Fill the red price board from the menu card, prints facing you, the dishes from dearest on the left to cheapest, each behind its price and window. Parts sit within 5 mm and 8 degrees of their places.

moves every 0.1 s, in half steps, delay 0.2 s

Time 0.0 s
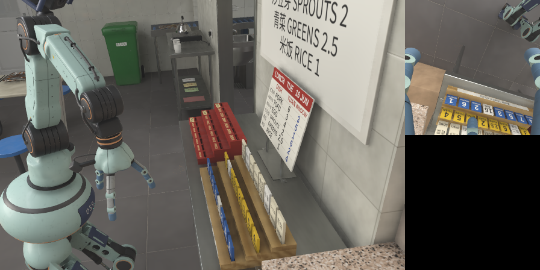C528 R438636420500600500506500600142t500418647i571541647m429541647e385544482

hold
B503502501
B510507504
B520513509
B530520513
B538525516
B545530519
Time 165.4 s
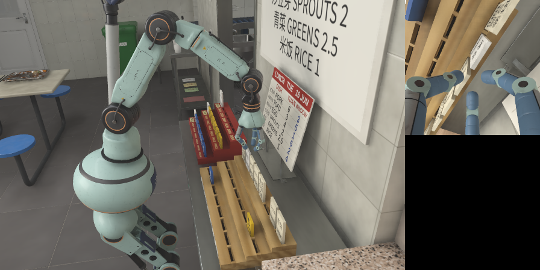C528 R536663512500600501599500512029t500478646i519511646m481511646e466554530

R508510438
R505512466
R502510486
hold
hold
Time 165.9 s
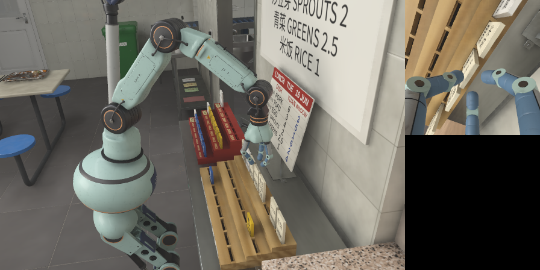C528 R538665495500600501599500512029t500478646i519511646m481511646e469558524

R500502500
R500512500500498500500t500504500i497498500m503498500
R500524500
R500534502t500504500i497498500m504498500
R500538502t500504500i497498500m504498500
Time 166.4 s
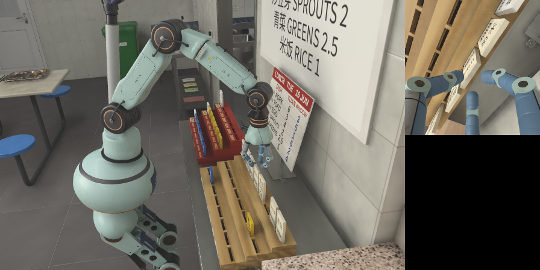C528 R538667495500600500599500512025t500480646i518510646m482510646e470559523

R500536500t500504500i497498500m504498500
R500526500t500504500i497498500m504498500
R500516500t500504500i496498500m504498500
R500508500t500499500m504498500
R500506500i496497500m499500500
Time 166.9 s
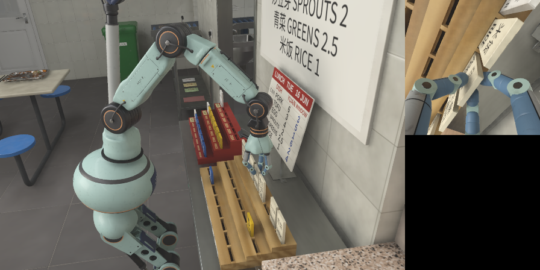C528 R538676495500600500599500513014t500486646i513508646m487508646e474561522

Ri496497500
Ri496497500
Ri500499500m500499500
Rt500511495i488492492m513492493
Rt500521488i476486481m525485482
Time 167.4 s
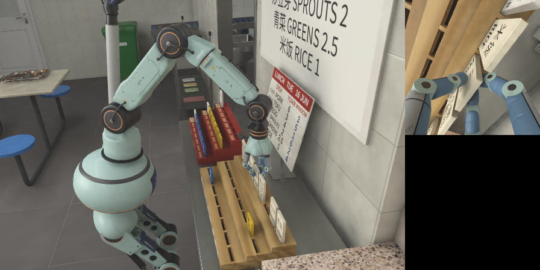C528 R538677495500600500599500513012t500484647i509506647m487508646e474562522

R500498500t500527483i470482472m530482474
R500486500t500526483i474482475m525484478
R500468500m526484477
R500442500t500525484i473482474
R500418502
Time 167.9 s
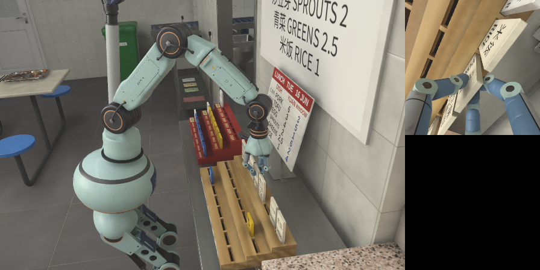C528 R538675495500600500599500513002t500487645i504505644m494505643e473560523

R498400506
R498394512
R497394522
R495402536
R492424556
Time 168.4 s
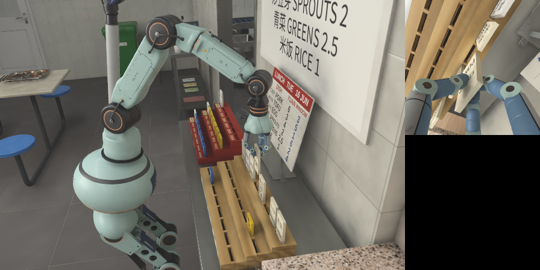C528 R538650497500600500599500513002t500487645i504505644m494505643e462552527

R491448576
R489480594
R490504602
R488516606
R486518609
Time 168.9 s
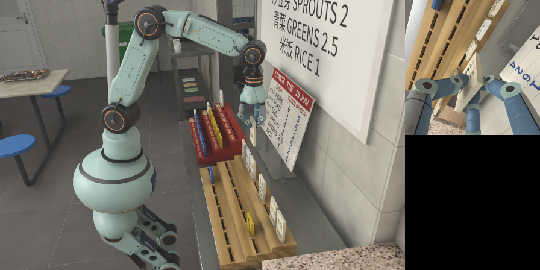C528 R535637519500600500599500512002t500487645i504505644m494505643e454547536

R486518607
R488518606
R488518606
R488518606
R488518608
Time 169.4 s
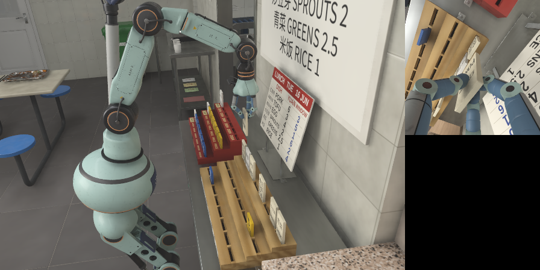C528 R532641545500600499599500513002t500487645i504505644m494505643e451546543

R486518607
R486518605
R488518606
R488518606
R488518604
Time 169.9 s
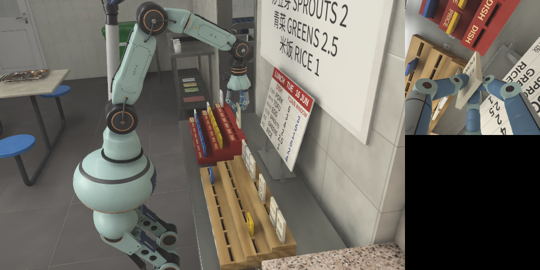C528 R529646574500600499599500513002t500487645i504505644m494505643e454547551

R488518604
R488516606
R486518607
R486518607
R488518606
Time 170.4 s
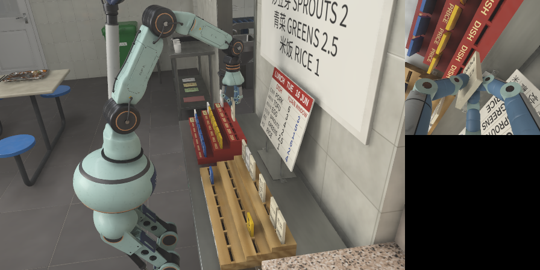C528 R525651603500600499599500513002t500487645i504505644m494505643e459553562

R488518606
R488518606
R486518609
R486518607
R488518602
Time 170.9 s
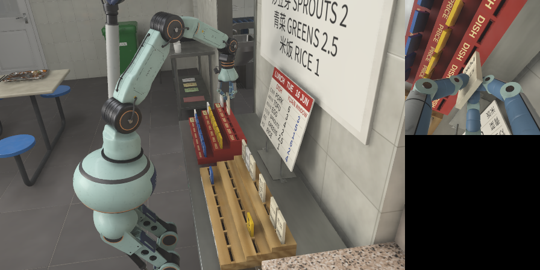C528 R522656632500600499599500513002t500487645i504505644m494505643e464562578

R491518588
R493518572
R494516546
R497514522
R498508508
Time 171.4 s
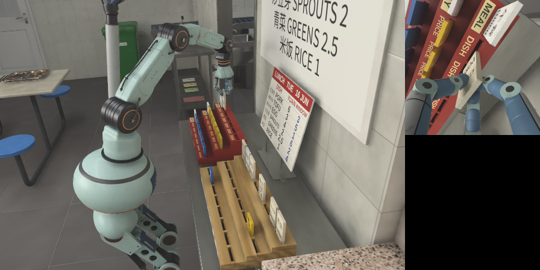C528 R519661656500600499599500513002t500487645i504505644m494505643e466574592

R500502502502500500500
hold
hold
hold
R500502498
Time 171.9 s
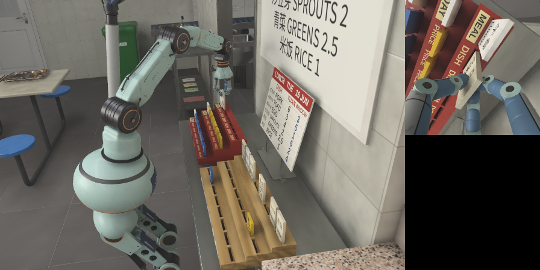C528 R519662657500600500599500513002t500487645i504505644m494505643e466575592

R500504498
R500508498
R500510500
R500512500
R500512500
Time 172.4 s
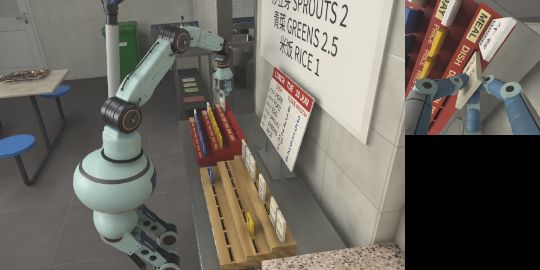C528 R519664657500600500599500513002t500487645i504505644m494505643e466575592

R500510500
R500510500
R500512502
R502512502
R502510502
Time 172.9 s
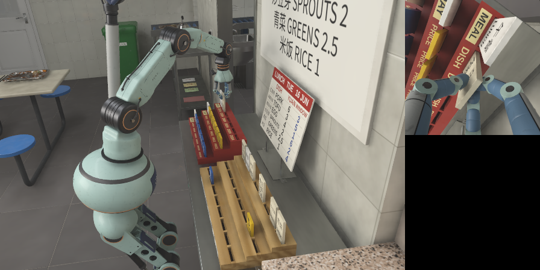C528 R519667657500600500599500513002t500487645i504505644m494505643e467576593

R500508500
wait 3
R500500500t500518490i480487484m519488485
Rt500505497i494496496m506496496
R500498500t500499500i501501500m499501500
R500494500t500497500i503501500m497502500
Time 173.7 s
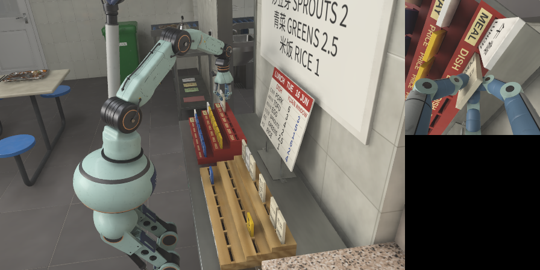C528 R519668658500600500599500513003t500487645i504505644m494505643e467577593

R500482500t500495500i505503500m495503500
R500468500t500492500i510505501m492504501
R502454494i511504502m491504503
R501448482t500498501
R506462452i505501501m495501502
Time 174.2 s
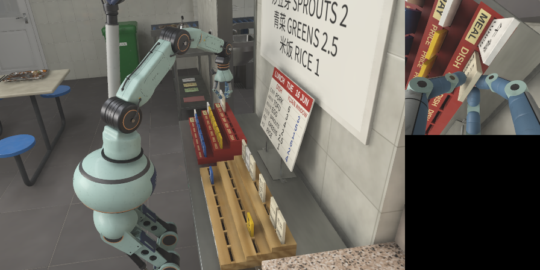C528 R519663657500600500599500513019t500478646i512509645m487509644e466574592

R509478422
R513492400
R514498391
R514502389
R512504390
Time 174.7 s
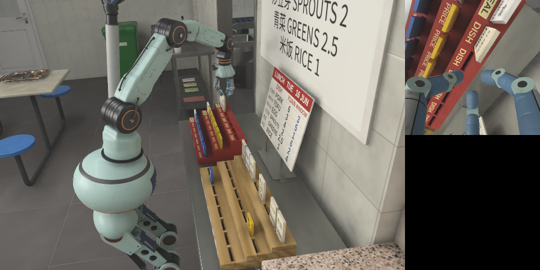C528 R521656639500600501599500513028t500478646i519511647m481511647e464562578

R512504388
R514506387
R514506389
R514506389
R514504389
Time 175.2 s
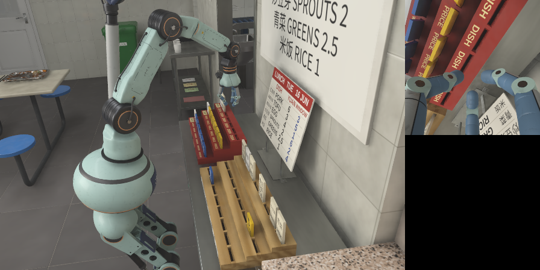C528 R525657609500600501599500513028t500478646i519511647m481511647e461554563

R514504389
R514504389
R514506389
R514506389
R512504390
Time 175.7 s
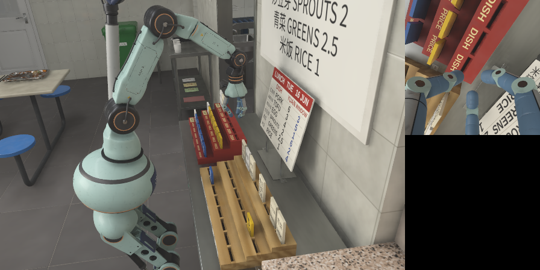C528 R528659579500600501599500513028t500478647i519511647m481511647e459550551

R512506388
R514506389
R516506387
R514504389
R514504389
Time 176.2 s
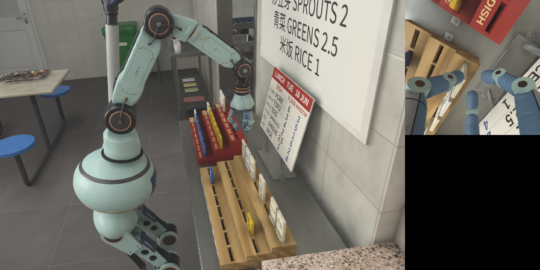C528 R532660548500600501599500513028t500478647i519511647m481511647e460550542

R514504387
R514506387
R514506389
R512506392
R512506390
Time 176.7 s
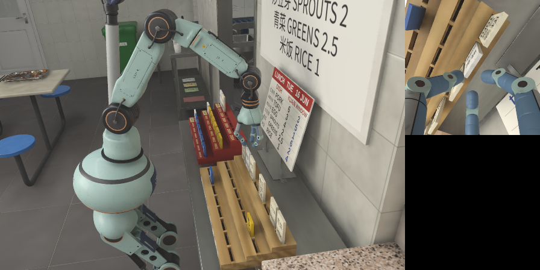C528 R535662518500600501599500513028t500478647i519511647m481511647e464553532

R514506389
R514508391
R513508404
R509510422
R506512452
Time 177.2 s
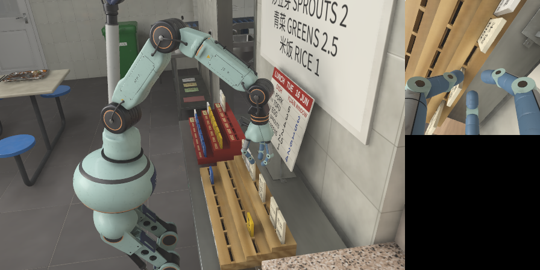C528 R539663489499600501599500513028t500478647i519511647m481511647e471560520

R503512474
R502506490
hold
R500502500498500500500
hold
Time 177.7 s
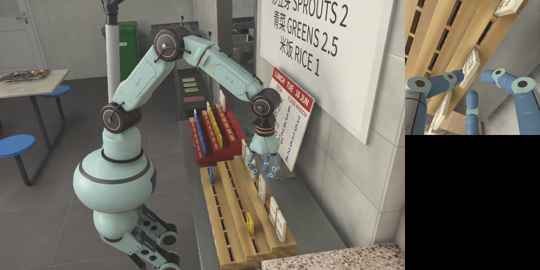C528 R540666479500600501599500513028t500478647i519511647m481511647e473562516

hold
R500510502t500505500i496498500m505497500
R500524502
R500536500t500505500i496497500m505497500
R500540500t500505500i495497500m505497500
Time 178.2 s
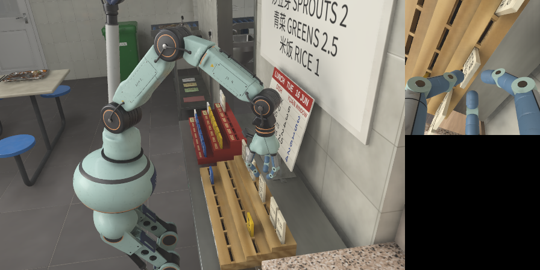C528 R540667479500600500599500513024t500481647i517510647m483510647e474563516

R500534500t500505500m505497500
R500526502t500505500i495497500m505497500
R500516500t500499500i495497500m501500500
R500510500i495497499m499500499
R500506500i495496499
